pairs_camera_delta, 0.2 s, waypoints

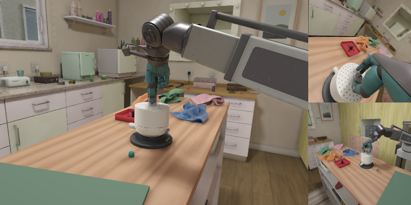R -7 -15 693, -3 98 22, 2 -22 98, 35, tips 15 22 122, 24 73 123, 7 73 123, -9 31 77, -18 32 68. Base. Camera 284, 3 -98 -22

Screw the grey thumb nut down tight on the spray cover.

position x=+0 y=+0 z=-1 rotation rx=+1.4 ry=-28.8 rz=-6.1 grip=+1 thumb thumb_x=+0 thumb_y=-1 thumb_z=+0 middle middle_x=+0 middle_y=+0 middle_z=+0 ring ring_x=+0 ring_y=+0 ring_z=+0 little little_x=+0 little_y=+0 little_z=+3 | base forward=+0 left=+0 turn_left=+0.0
